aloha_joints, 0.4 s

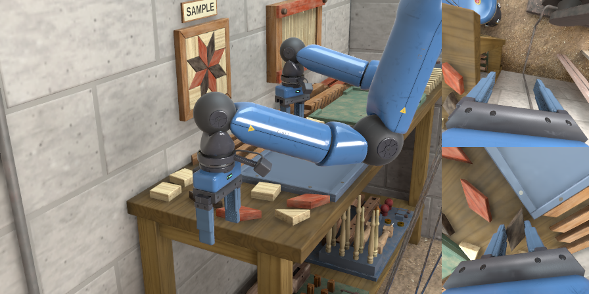R joints -6 17 89 0 -105 32, 535 -164 58, 0 0 -100, 44 90 0, 39. L joints 43 11 101 0 -112 -43, 382 497 79, 0 0 -100, 0 100 0, 82. Torso joints 724. Base. Camera -103 1245 580, 50 -79 -36, -85 -52 -4
[0.749, 0.189, 1.765, -0.003, -1.954, -0.749, 0.87, -0.111, 0.297, 1.546, 0.002, -1.841, 0.567, 0.41, 0.724, 0.000, 0.000, 0.000]

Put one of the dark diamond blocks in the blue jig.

[0.513, 0.090, 1.842, 0.001, -1.935, -0.517, 0.54, -0.309, 0.244, 1.671, 0.000, -1.911, 0.540, 0.37, 0.724, 0.000, 0.000, 0.000]
